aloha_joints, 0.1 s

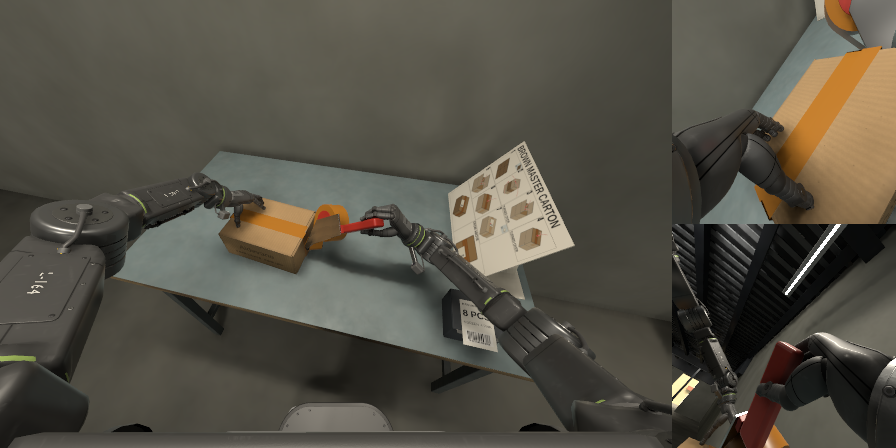R joints 31 28 -45 62 -7 70 64, 528 -73 242, 17 98 -13, 13 11 99, 14, tips 27 17 104, 20 50 104, 4 37 99, -8 36 47, -18 35 43. L joints 77 32 -116 42 -32 31 119, 662 272 114, 3 -2 -100, -77 63 -3, 81, tips 13 10 103, 18 -89 104, 3 -90 105, -11 -90 102, -23 -88 85. Torso joints 800. Base. Head 0 50. Camera 127 -2 707, 64 0 -76, 0 -100 0
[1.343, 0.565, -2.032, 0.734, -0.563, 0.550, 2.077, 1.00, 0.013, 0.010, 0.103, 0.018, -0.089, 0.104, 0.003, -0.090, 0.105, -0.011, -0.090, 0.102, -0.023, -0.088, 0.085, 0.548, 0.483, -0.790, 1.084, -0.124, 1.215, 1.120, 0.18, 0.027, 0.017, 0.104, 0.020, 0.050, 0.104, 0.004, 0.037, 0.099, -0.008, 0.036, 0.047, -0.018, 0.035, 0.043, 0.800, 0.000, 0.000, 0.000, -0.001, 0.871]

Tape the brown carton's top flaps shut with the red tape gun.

[1.320, 0.544, -2.018, 0.691, -0.554, 0.568, 2.058, 1.00, 0.013, 0.006, 0.104, 0.018, -0.089, 0.104, 0.003, -0.090, 0.106, -0.011, -0.090, 0.102, -0.023, -0.088, 0.086, 0.549, 0.427, -0.781, 0.996, -0.116, 1.285, 1.073, 0.00, 0.013, 0.062, 0.082, 0.018, 0.038, 0.100, 0.004, 0.036, 0.098, -0.008, 0.036, 0.047, -0.018, 0.035, 0.043, 0.800, 0.000, 0.000, 0.000, -0.001, 0.871]
